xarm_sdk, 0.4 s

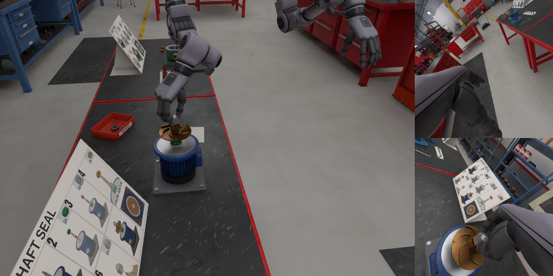R 540 -328 1040, -1 -1 -100, 47 -88 0, 19, tips 13 29 124, 22 64 125, 5 62 124, -12 43 56, -28 40 51. L 532 325 1149, 0 0 -100, -100 0 0, 96, tips 15 12 123, 26 -105 124, 5 -106 125, -16 -106 122, -40 -102 103. Base. Camera 1353 -480 1520, -79 25 -56, 31 95 -1
right.set_servo_cartesian([540.1, -328.4, 1040.3, 179.9, 0.6, 28.2])
right.set_gripper_position(169)
right.move_thumb(12.9, 29.0, 123.9)
right.move_index(22.0, 64.0, 124.9)
right.move_middle(5.0, 62.3, 124.5)
right.move_ring(-11.8, 42.6, 55.5)
right.move_little(-27.7, 40.0, 50.5)
left.set_servo_cartesian([531.6, 325.1, 1149.5, 180.0, 0.0, -90.0])
left.set_gripper_position(850)
left.move_thumb(15.0, 12.0, 123.1)
left.move_index(25.9, -105.4, 124.4)
left.move_middle(5.0, -106.2, 125.3)
left.move_ring(-16.1, -106.4, 121.7)
left.move_little(-39.7, -102.0, 103.2)
base.move(0.0, 0.0, 0.0)

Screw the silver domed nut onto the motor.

right.set_servo_cartesian([542.1, -328.5, 1039.2, 180.2, 0.5, 28.3])
right.set_gripper_position(185)
right.move_thumb(13.0, 27.6, 123.9)
right.move_index(22.0, 65.2, 125.0)
right.move_middle(5.0, 63.3, 124.5)
right.move_ring(-11.6, 42.2, 56.1)
right.move_little(-27.3, 39.3, 51.2)
left.set_servo_cartesian([532.2, 325.7, 1149.6, 180.0, 0.0, -90.0])
base.move(0.2, -0.1, 0.0)
